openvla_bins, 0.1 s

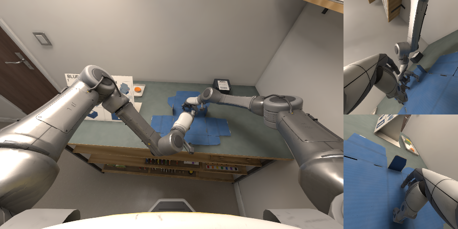R 123 -18 905, -1 63 78, -82 -45 35, 43, tips 12 10 130, 16 91 132, 7 47 80, -11 44 71. L 88 38 690, 13 7 99, -44 90 -1, 20, tips 16 -28 121, 17 -81 123, 7 -47 80, -11 -44 71. Base. Head 0 50. Camera 701, 0 -64 -77

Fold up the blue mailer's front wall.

128 128 128 128 128 128 114 128 128 128 128 128 128 128 128 128 128 128 128 128 129 128 128 128 128 68 128 129 128 128 128 128 128 128 128 128 128 128 128 128 128 128 128
